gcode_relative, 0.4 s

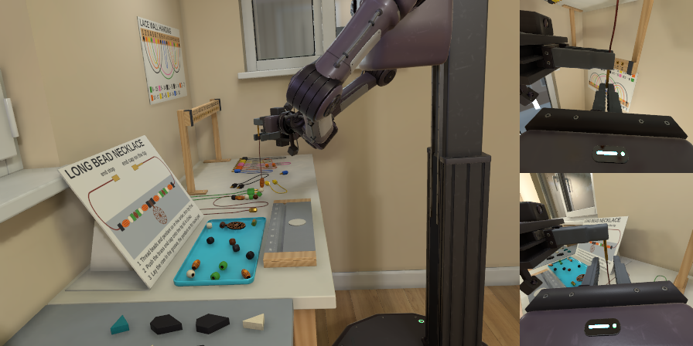R 442 -177 208, 71 71 0, 71 -71 -1, 25. L 443 -170 261, 71 -70 -1, 70 71 0, 3. Base. Camera 305 1141 417, 11 -96 -24, -99 -9 -8

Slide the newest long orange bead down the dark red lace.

T1 G91 G1 X0.2 Y0.7 Z0.4 A0.0 B0.0 C0.0 S0.0
T2 G91 G1 X-0.5 Y-0.1 Z0.2 A0.0 B0.0 C0.0 S0.0
